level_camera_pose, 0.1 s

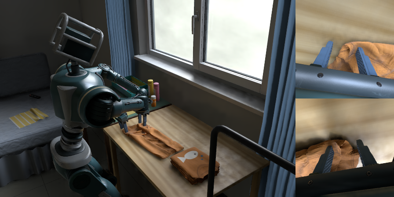R -204 913 1495, 14 99 9, -57 1 82, 51. L -84 917 1568, -5 99 -12, 54 -7 -84, 51. Base. Camera 1674, -2 42 91, 100 5 0
R449728624514599509443501582051 L479729642495599488554493416051 B500500500

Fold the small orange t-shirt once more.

R449729624 L479730642
